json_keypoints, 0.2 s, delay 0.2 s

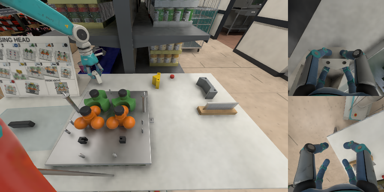R 381 -340 1014, -1 1 -100, 63 78 0, 54, tips 0 -34 123, 34 0 123, 0 34 123, -34 0 123. L 430 538 889, 1 -1 -100, 44 -90 1, 32, tips 0 22 122, 23 0 122, 0 -24 123, -24 0 122. Base. Head 30 46. Camera 146 40 1216, 60 35 -72, 50 -87 0
{"right": {"points": [382.2, -340.5, 1134.2, 358.0, -368.5, 1014.2, 404.4, -311.1, 1014.1], "thumb": [0.0, -33.7, 122.8], "index": [33.7, 0.0, 122.8], "middle": [0.0, 33.6, 123.0], "ring": [-33.6, 0.0, 123.2]}, "left": {"points": [429.3, 538.6, 1009.4, 441.7, 514.6, 889.7, 418.9, 561.4, 889.2], "thumb": [0.0, 21.8, 121.8], "index": [22.8, 0.0, 122.1], "middle": [0.0, -23.7, 122.8], "ring": [-24.2, 0.0, 122.3]}, "base": [0.0, 0.0, 0.000], "head": [0.521, 0.802]}

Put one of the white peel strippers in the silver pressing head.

{"right": {"points": [382.1, -340.6, 1134.1, 358.0, -368.4, 1014.2, 404.2, -311.3, 1014.1], "thumb": [0.0, -33.1, 122.8], "index": [33.2, 0.0, 122.6], "middle": [0.0, 33.3, 123.0], "ring": [-33.3, 0.0, 123.2]}, "left": {"points": [429.3, 538.5, 1012.1, 438.3, 521.1, 892.2, 422.1, 554.4, 891.9], "thumb": [0.0, 1.8, 110.8], "index": [-6.7, 0.0, 104.2], "middle": [0.0, 9.3, 102.3], "ring": [7.7, 0.0, 103.4]}}
